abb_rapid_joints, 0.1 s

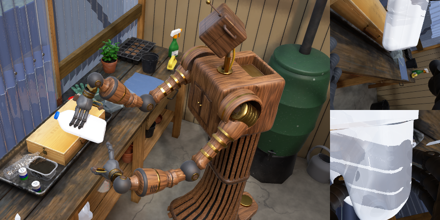R joints 56 -9 76 -1 -102 -75, 771 -135 282, 49 12 -86, 11 97 20, 63, tips 0 -44 145, 23 37 146, 0 37 146, -23 37 146. L joints 41 8 62 -96 91 -105, 691 81 209, 10 -97 -20, -47 -23 86, 123, tips 0 71 145, 23 -70 147, 0 -70 147, -23 -70 147. Torso joints 789. Camera 1011 1362 1504, -35 -72 -60, -92 38 8
T_ROB_R: MoveAbsJ [56.1,-9.0,75.5,-1.3,-101.9,-75.1], vmax, fine, tool0;
T_ROB_R: g_MoveTo 63.5;
T_ROB_R: Set_thumb [0.0,-44.1,144.7];
T_ROB_R: Set_index [23.0,37.2,146.4];
T_ROB_R: Set_middle [0.0,37.1,146.3];
T_ROB_R: Set_ring [-23.0,37.0,146.2];
T_ROB_L: MoveAbsJ [41.4,7.5,62.1,-96.1,90.5,-105.2], vmax, fine, tool0;
T_ROB_L: g_MoveTo 123.1;
T_ROB_L: Set_thumb [0.0,71.2,145.2];
T_ROB_L: Set_index [23.0,-69.6,147.0];
T_ROB_L: Set_middle [0.0,-69.6,147.0];
T_ROB_L: Set_ring [-23.0,-69.6,147.0];
Set_torso [788.7];

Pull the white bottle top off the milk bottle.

T_ROB_R: MoveAbsJ [56.1,-9.1,75.5,-1.4,-101.9,-75.1], vmax, fine, tool0;
T_ROB_R: g_MoveTo 48.9;
T_ROB_R: Set_thumb [0.0,-23.3,141.9];
T_ROB_R: Set_index [23.0,26.9,145.2];
T_ROB_R: Set_middle [0.0,25.5,144.5];
T_ROB_R: Set_ring [-23.0,25.4,144.5];
T_ROB_L: MoveAbsJ [45.3,1.6,56.9,-100.0,93.5,-106.7], vmax, fine, tool0;
T_ROB_L: g_MoveTo 123.0;
T_ROB_L: Set_index [23.0,-69.6,146.9];
T_ROB_L: Set_middle [0.0,-69.6,146.9];
T_ROB_L: Set_ring [-23.0,-69.6,146.9];
